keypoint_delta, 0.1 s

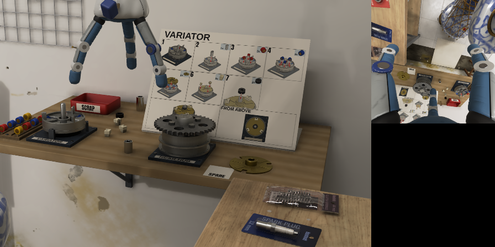R -102 194 843, 0 100 0, -82 0 57, 142, tips 0 -82 147, 71 41 147, -71 41 147. Base. Camera 473, 1 32 95, 100 -3 0

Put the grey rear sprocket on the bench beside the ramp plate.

R501501501500499500500499500 B522494500
